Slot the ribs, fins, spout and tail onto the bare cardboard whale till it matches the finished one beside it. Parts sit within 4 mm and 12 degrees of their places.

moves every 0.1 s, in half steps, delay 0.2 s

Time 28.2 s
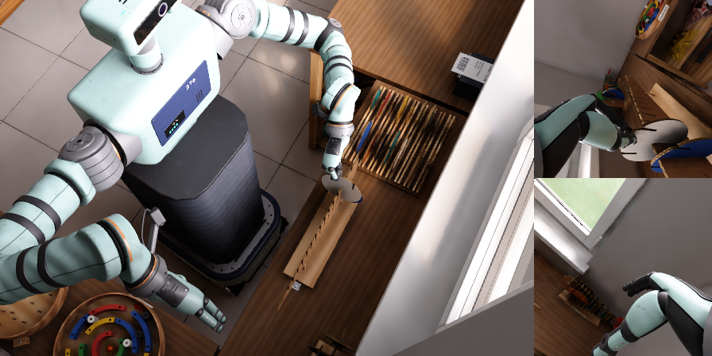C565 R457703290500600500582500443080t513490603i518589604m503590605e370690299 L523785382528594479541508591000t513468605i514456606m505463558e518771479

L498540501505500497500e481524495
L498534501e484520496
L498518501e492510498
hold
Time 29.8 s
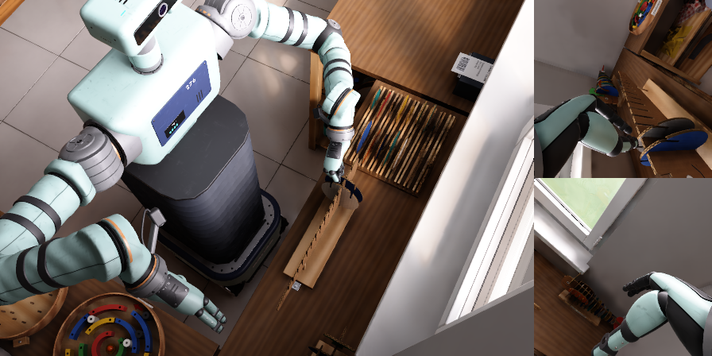C565 R457703290500600500582500443080t513490603i518589604m503590605e370690299 L526786384530594484538504592005t513474605i513449607m505463559e519769481

L529508527501462502500t500499500e487508514
L529508527500462500500m500500501e487508514
L531510526502462499500e488510511
L531510526503462501500
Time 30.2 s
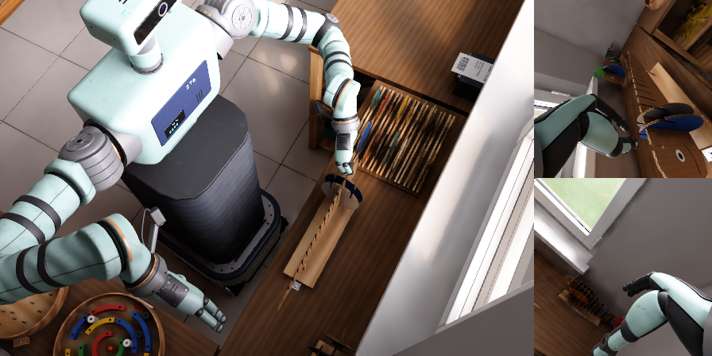C565 R457703290500600500582500443080t513490603i518589604m503590605e370690299 L533787390532594492511504599005t513474605i513448605m505463562e517771484

L531510526500462500500
L531510526500462500500
L529508527500462500500
L529508527502462499500
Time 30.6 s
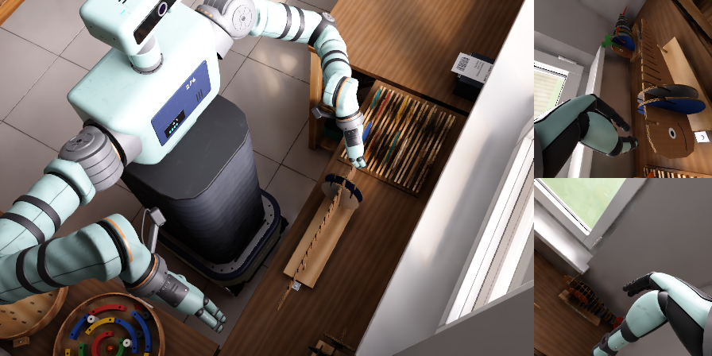C565 R457704290500600500582500443080t513490603i518589604m503590605e370690299 L540790396532595502482503598005t513473605i513448605m505463562e514773486

L531510526503462501500
L531510526501462502500
L531510526500462500500
L531510526500462500500
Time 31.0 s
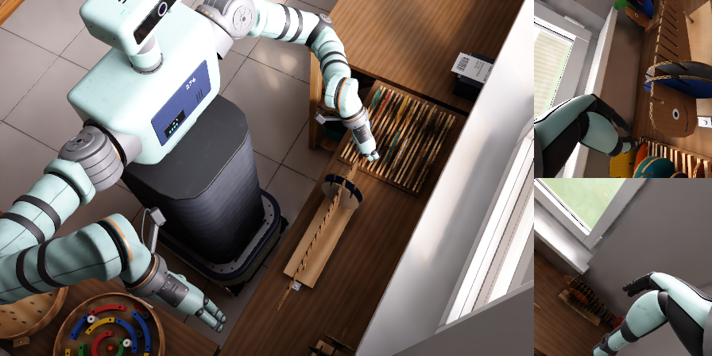C565 R457703290500600500582500443080t513490603i518589604m503590605e370690299 L547792402529595512455502589005t513473605i513448605m505463562e513775486

L531508526501462502500
L531508526503462501500
L531508526502462499500
L531510526502462499500
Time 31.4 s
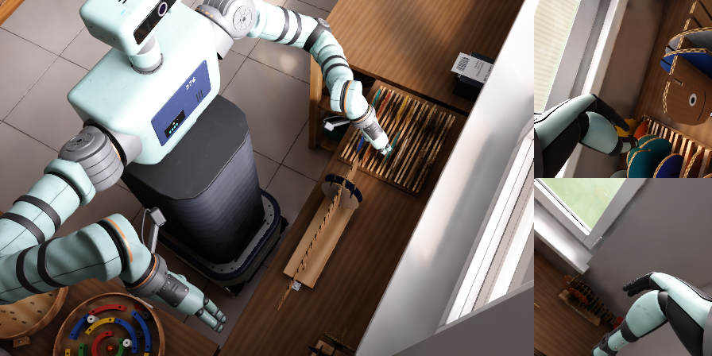C565 R457703290500600500582500443080t513490603i518589604m503590605e370690299 L554795408523595520431501572005t513473605i513448605m505463562e512777483

L528512525500466500500
L527516523500478500500
L525518523500488500500
L515510514
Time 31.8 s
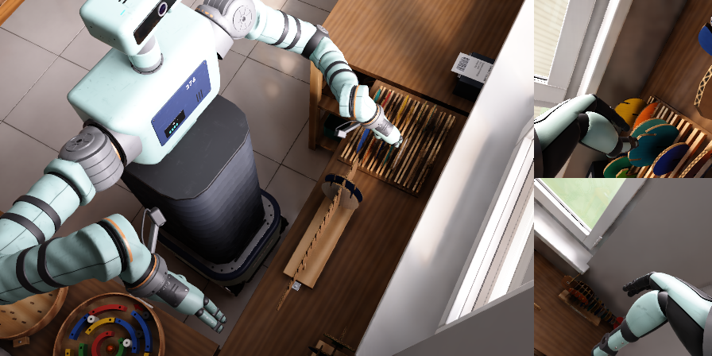C565 R457704290500600500582500443080t513490603i518589604m503590605e370690299 L560798413516595526414500552005t513473605i513448605m505463562e510779481

L504502507
hold
hold
hold
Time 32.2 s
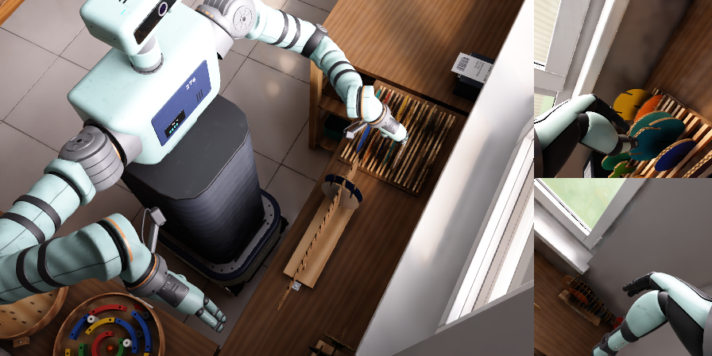C565 R457703290500600500582500443080t513490603i518589604m503590605e370690299 L563801416515595527413500549005t513473605i513448605m505463562e510779482

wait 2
L497498499
hold
L498496501
hold
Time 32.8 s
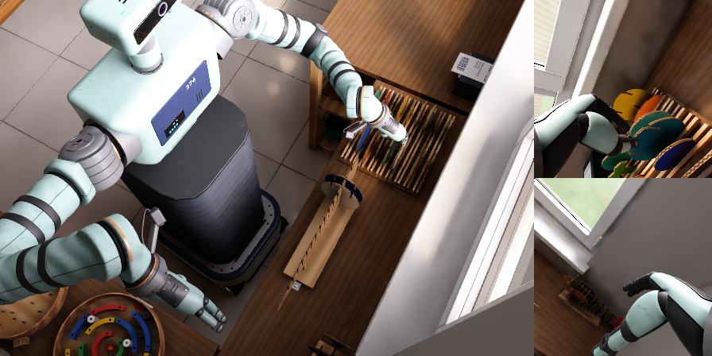C565 R457703290500600500582500443080t513490603i518589604m503590605e370690299 L563801415515595527413500549005t513473605i513448605m505463562e510779482

hold
L498508501t500494499i501504500
L498518501
L499518503t500494500i501505500
L500512504503500501500i500505500
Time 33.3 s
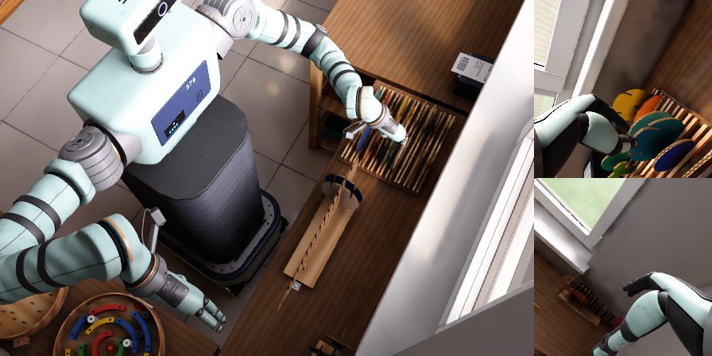C565 R457703290500600500582500443080t513490603i518589604m503590605e370690299 L563802415515595527413500549002t513471605i513450605m505463562e510779482

L499506503t499496500i500504500
L500498500500500500500t500499499i500501499
L499482503t500497498i500503498m500500498
L499466503t501495499i501504499m500500497
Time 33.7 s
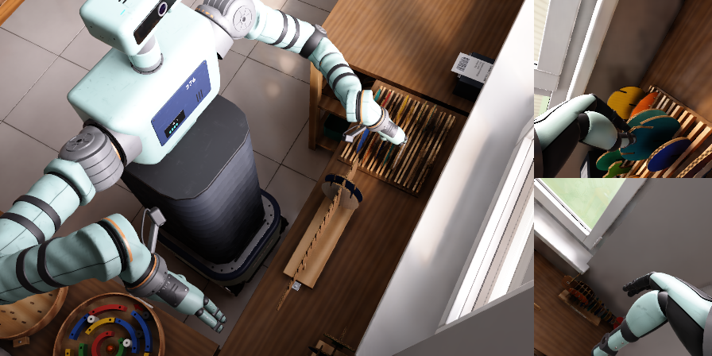C565 R456703290500600500582500443080t513490603i518589604m503590605e370690299 L563805415515595528413500549000t513467605i513453606m505463562e510779482

L497446499
L493428495m500500498
L484414488500502500500
L476410482500508500500
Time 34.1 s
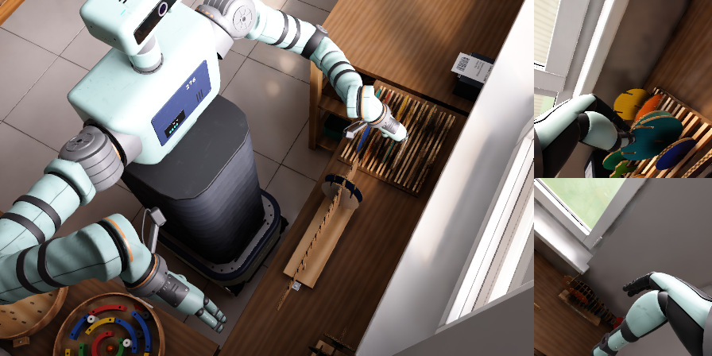C565 R457703290500600500582500443080t513490603i518589604m503590605e370690299 L563796415515595527413500549000t513466605i514453606m505463560e512778479

L471424478499520498500
L468444477499530498500
L468456477498534501500
L468462477498536501500
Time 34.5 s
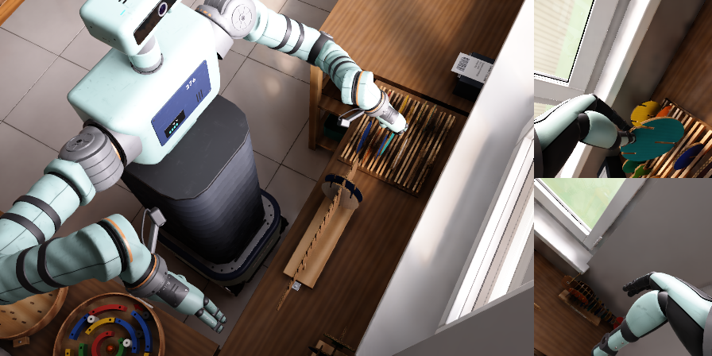C565 R457704290500600500582500443080t513490603i518589604m503590605e370690299 L558779410519595525418501558000t513466605i514453606m505463559e515776474

L467464475499536498500
L467466475499536498500
L467466475497536499500
L468466477497534499500
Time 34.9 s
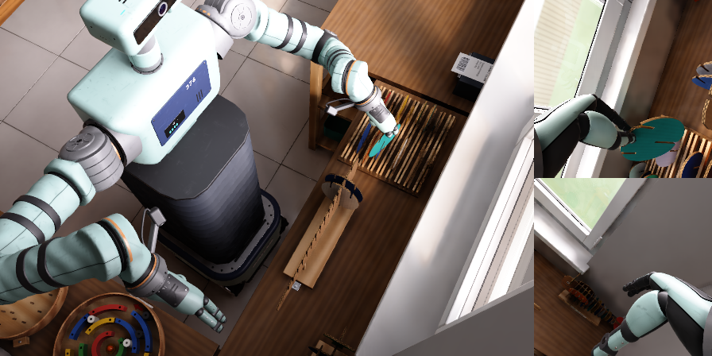C565 R457703290500600500582500443080t513490603i518589604m503590605e370690299 L551771404526595518437502578000t513466605i514453606m505463559e518773473

L468470477498534501500
L468474477498536501500
L468480477497536499500
L468486477497536499500e499506482
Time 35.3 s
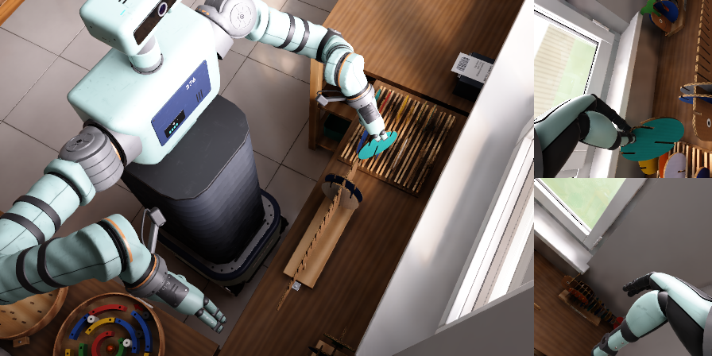C565 R457703290500600500582500443080t513490603i518589604m503590605e370690299 L544765398530595510460503592000t513466605i514453606m505463559e521771471

L468490477497536499500e495510480
L468494477497534499500e495510480
L468496477499534498500e495508480
L468496477500536500500e495508480
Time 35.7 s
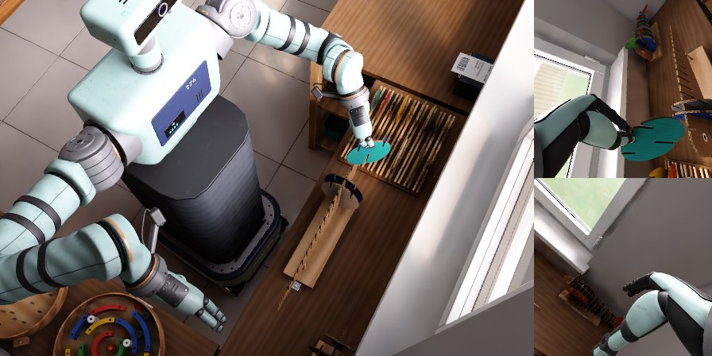C565 R457703290500600500582500443080t513490603i518589604m503590605e370690299 L538763392532595500487505599000t513466605i514453606m505463559e520772467

L468496477498536501500
L468496477497536499500
L470496476497534499500
L470498476497534499500
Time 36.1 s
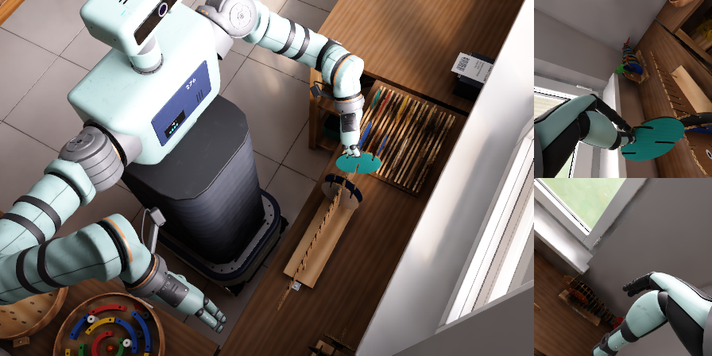C565 R457703290500600500582500443080t513490603i518589604m503590605e370690299 L531762386531595490514506599000t513466605i514453606m505463559e519773463

L471498478499534498500e494506473
L472500479499532498500
L472508479498520501500
L473516481498508501500
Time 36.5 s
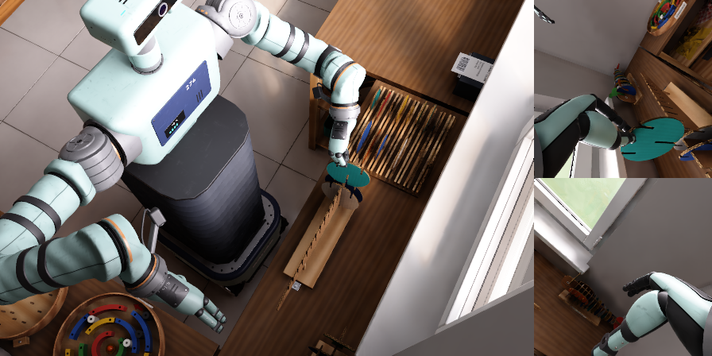C565 R457703290500600500582500443080t513490603i518589604m503590605e370690299 L524762380529594482539506592000t513466605i514453606m505463559e519774458

L483510491
L495500499
hold
hold
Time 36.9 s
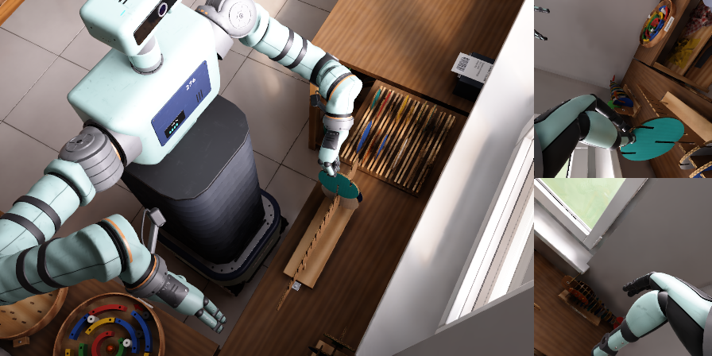C565 R456704290500600500582500443080t513490603i518589604m503590605e370690299 L520765376527594479545507589000t513466605i514453606m505463559e517776456

hold
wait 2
L500498504
hold
hold
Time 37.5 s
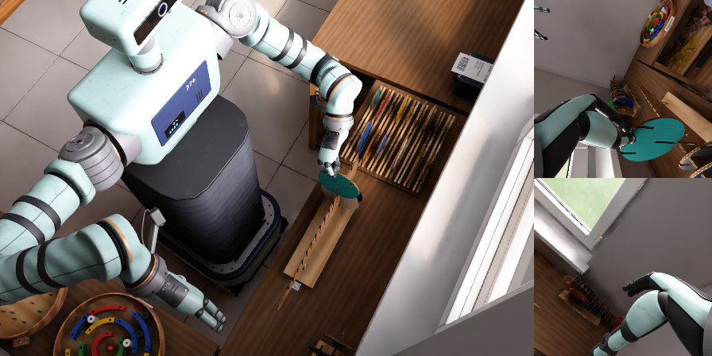C565 R456704290500600500582500443080t513490603i518589604m503590605e370690299 L520765376527594479545507589000t513466605i514453606m505463559e517776456

hold
L500500504499502498500
L500504507497504499500
L500518507
L500534504e469532502
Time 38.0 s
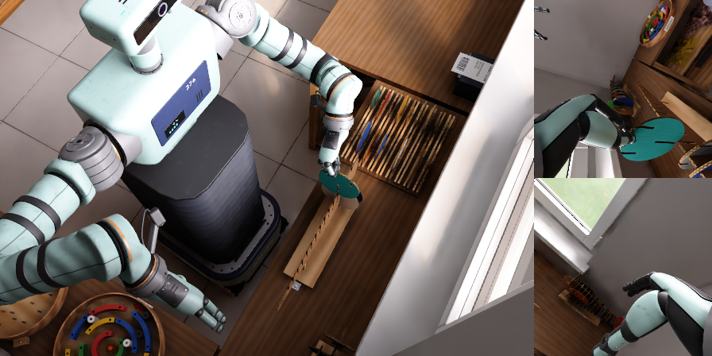C565 R456704290500600500582500443080t513490603i518589604m503590605e370690299 L521766377528594478546507589000t513466605i514453606m505463559e516777456

L499544503
L498546501
L498538501
L499530503
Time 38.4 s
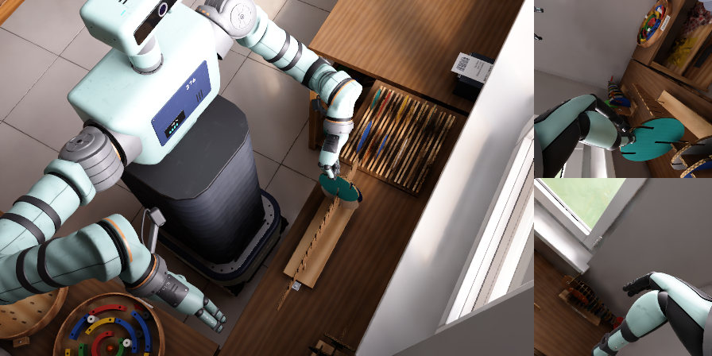C565 R456704290500600500582500443080t513490603i518589604m503590605e370690299 L521774377527594477546508588000t513466605i514453606m505463559e508784458

L499516503
hold
hold
hold
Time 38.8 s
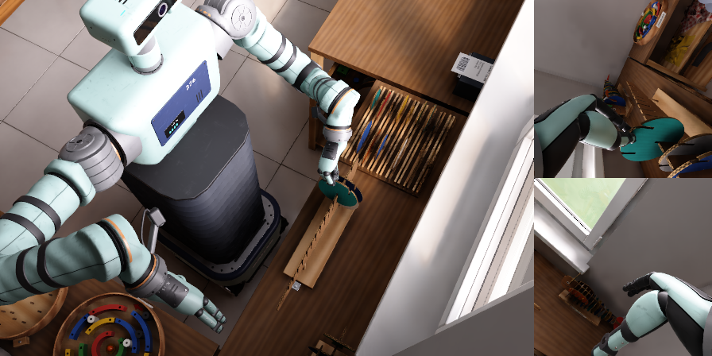C565 R456703290500600500582500443080t513490603i518589604m503590605e370690299 L521780377527594477546508588000t513466605i514453606m505463559e505787459

L499500503
L498506501e488508495
L498514501e482512497
L499522503e479514500
L499532503502500499500e479516503
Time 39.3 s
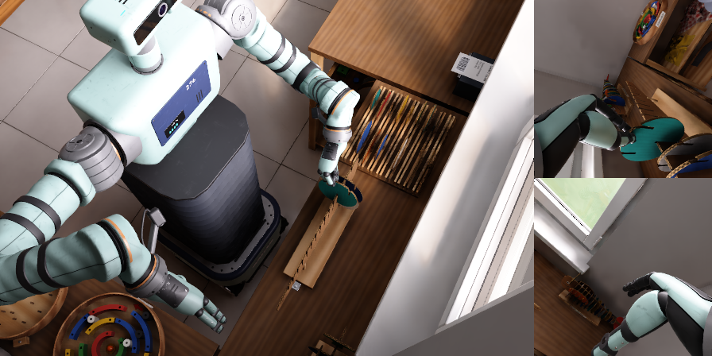C565 R457703290500600500582500443080t513490603i518589604m503590605e370690299 L521781377527594477546508588000t513466605i514453606m505463559e503788458

L498538501503500498500e476516502
L498540501505500497500e475514501
L499540503505500497500
L498538501505500497500
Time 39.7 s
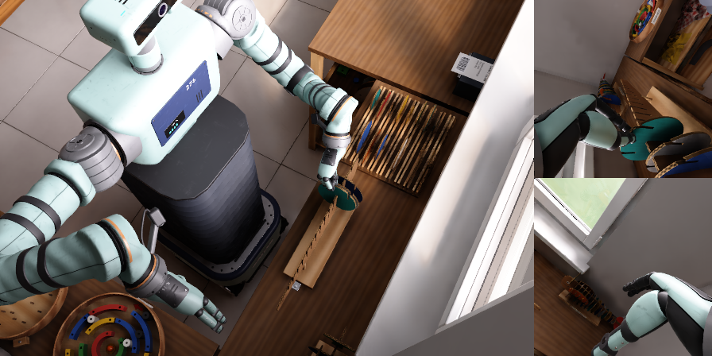C565 R456703290500600500582500443080t513490603i518589604m503590605e370690299 L520789377528594479547506588000t513466605i514453606m505463559e498791459

L498532501
L499518503502500499500
hold
hold
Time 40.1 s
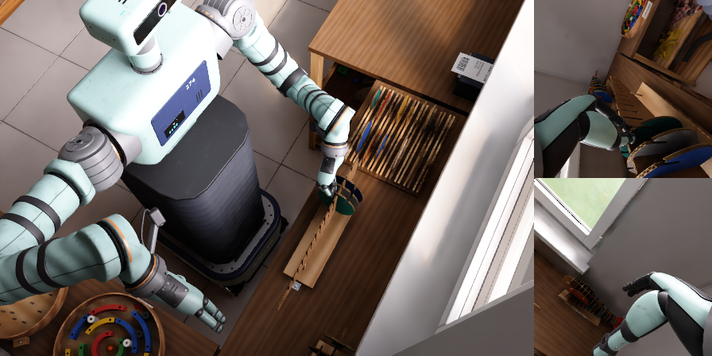C565 R456704290500600500582500443080t513490603i518589604m503590605e370690299 L520797377529594482547502588000t513466605i514453606m505463559e495793460

L499498503
Lt501497499m500500499
Lt500499500i500501500m500500499
L499500503t500501500i500499500m500500501
L498498501t500501500i500499500m500500501
L498492501t500502500i500498500
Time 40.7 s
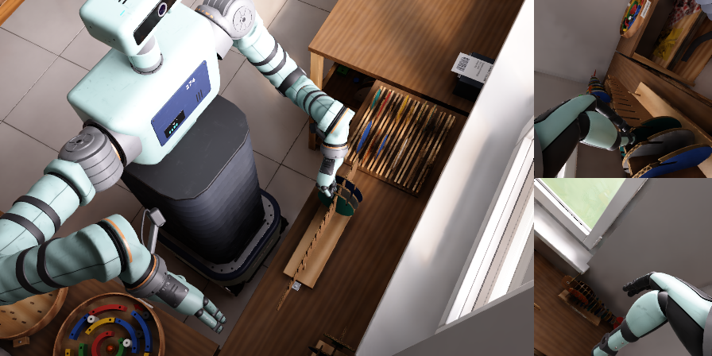C565 R456704290500600500582500443080t513490603i518589604m503590605e370690299 L520798377529594483547502588000t513467605i514452606m505463558e494793460

L501480502t500503500i500497500
L502466503t500506500i499495500e517490490
L511452507i499497499m500500502
L522444510499498498500
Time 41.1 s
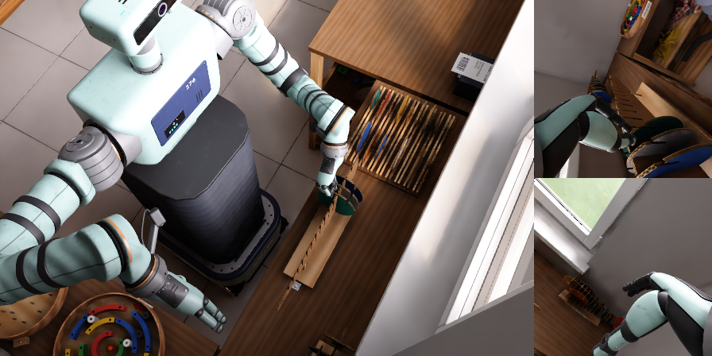C565 R456704290500600500582500443080t513490603i518589604m503590605e370690299 L521794377530594483547502588001t513470605i514449606m505463559e497792459

L537464516497486499500
L549490520496472500500t500500499m500500501
L551504521496466500500m500500501e484512505
L549508520495466499500e478514501
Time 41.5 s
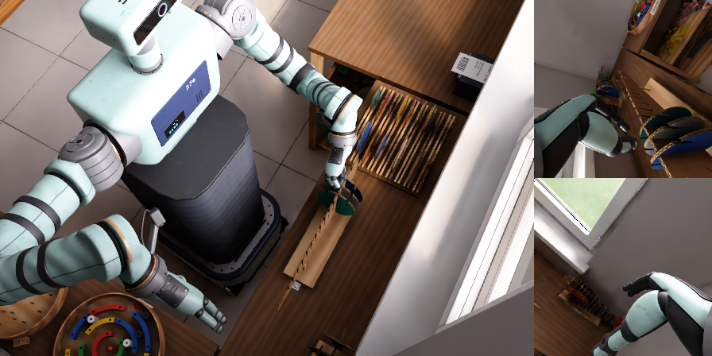C565 R457704290500600500582500443080t513490603i518589604m503590605e370690299 L528787380531594484537503593005t513473605i513448605m505463561e502789460

L546510520495464499500e479512503
L548510519496464498500e482510501
L548510519496464498500e485510497
L548508519495464499500e486508496
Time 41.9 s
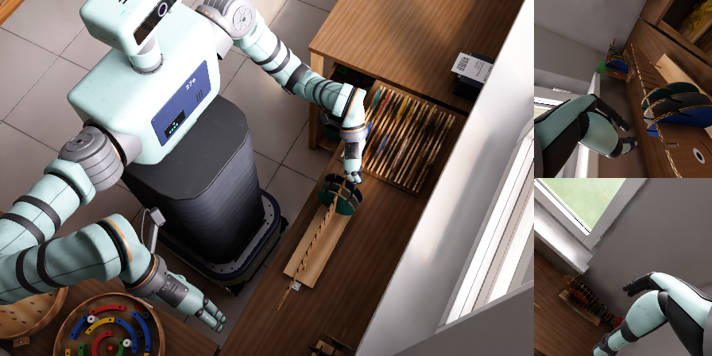C565 R456703290500600500582500443080t513490603i518589604m503590605e370690299 L539789384535593490511506599005t513473604i513448605m505463562e498792461

L548508519495464499500e486506496
L548508519495464499500e487506494
L546508520495464499500
L546508520495464499500
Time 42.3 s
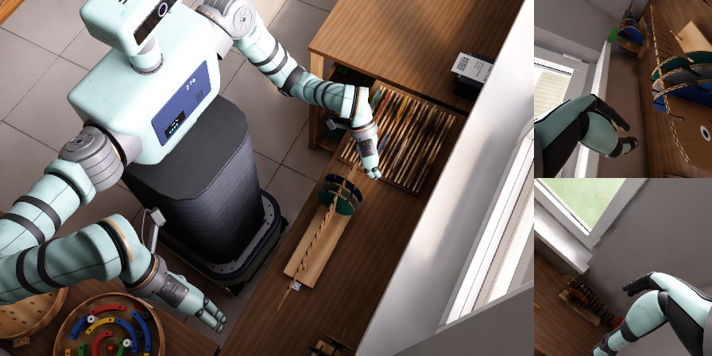C565 R457703290500600500582500443080t513490603i518589604m503590605e370690299 L550792388537593496484510598005t513473604i513448605m505463562e495793460

L548508519496466498500
L548508519496466498500
L548508519495464499500
L548508519495464499500
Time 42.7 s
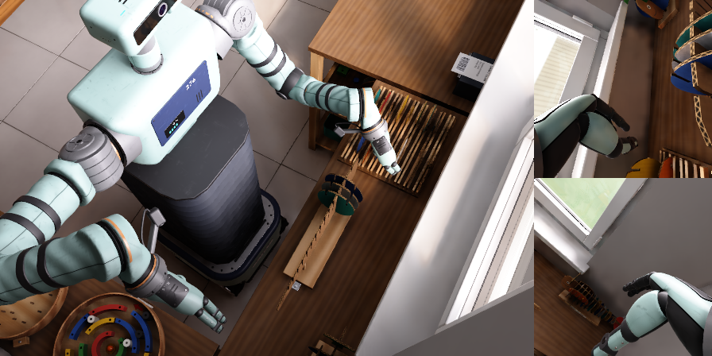C565 R456704290500600500582500443080t513490603i518589604m503590605e370690299 L561794392538592503459514590005t513473604i513448605m505463562e494794458

L547508517495464499500
L548508516495464499500
L549508518495466499500e515490489
L548508519496466498500e522488499
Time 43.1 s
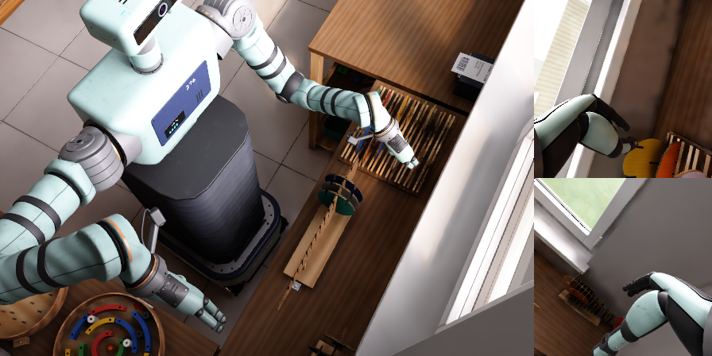C565 R456704290500600500582500443080t513490603i518589604m503590605e370690299 L572797396536593510436517575005t513473604i513448605m505463562e494793454

L545508518496466498500e521488492
L544510516495468499500
L542514517497480499500
L535516517
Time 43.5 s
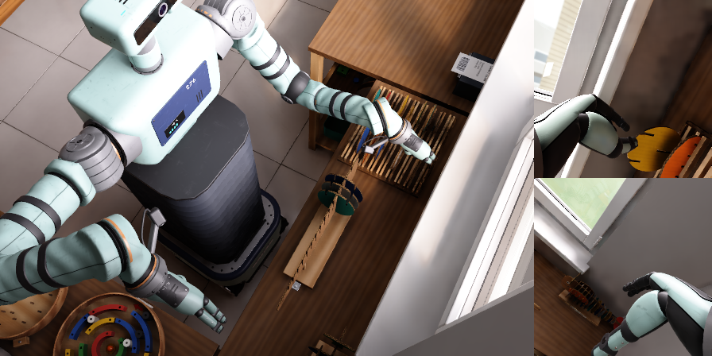C565 R457704290500600500582500443080t513490603i518589604m503590605e370690299 L582799400534593515419520556005t513473604i513448605m505463562e499791452

L520508511
hold
L499498503
L498498501
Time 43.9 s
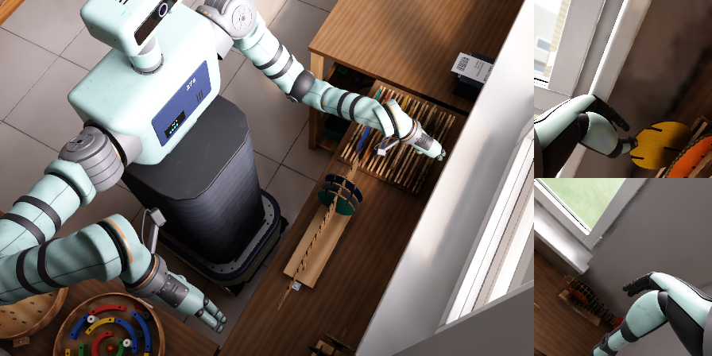C565 R457703290500600500582500443080t513490603i518589604m503590605e370690299 L587802402533593517418520553005t513473604i513448605m505463562e501789453

L498500501t500498500i500502500
L498508497t500496500i500504500
L497518495498500501500
L498518497t500496500i501504500
L499514503t500497500i501505500
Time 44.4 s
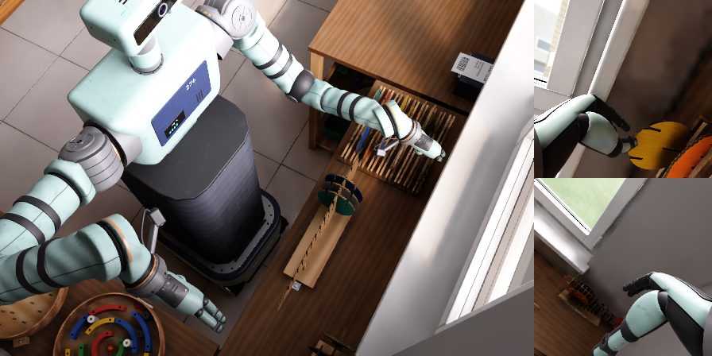C565 R456704290500600500582500443080t513490603i518589604m503590605e370690299 L587804401533593516418520553001t513471604i513450605m505463562e500790453

L500506504t500497500
L499498503t500496500i500505500
L498484501t500498499i500503499
L498466501m500500498
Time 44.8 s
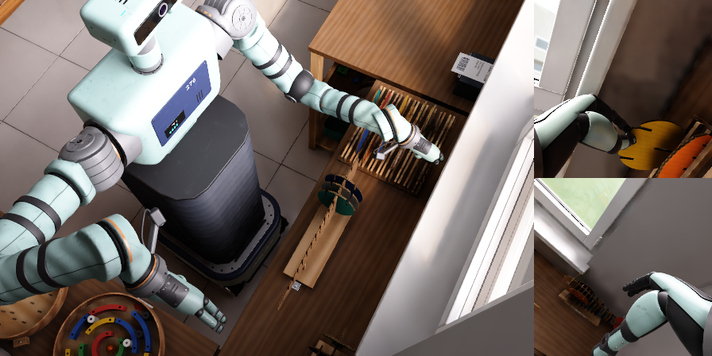C565 R456703290500600500582500443080t513490603i518589604m503590605e370690299 L587807401533593516418520553000t513468604i514454606m505463562e500790453

L497442502t501495498i501505498m500500497
L490428499
L469430490502508499500
L451438482502516499500
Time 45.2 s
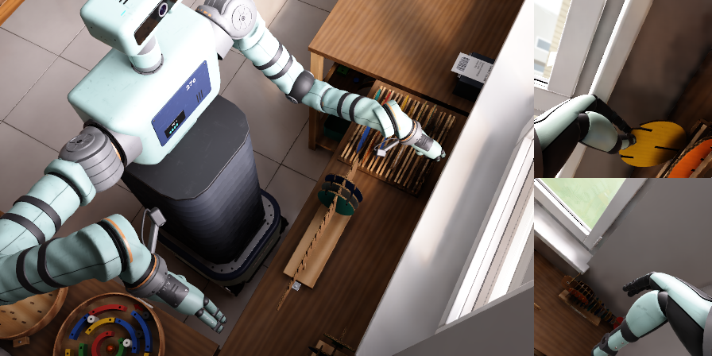C565 R457704290500600500582500443080t513490603i518589604m503590605e370690299 L587798401533593516418520553000t513468604i514455605m505463560e501788450

L445452481503524501500
L444464479503532501500
L445470481503536501500
L445470481503538501500
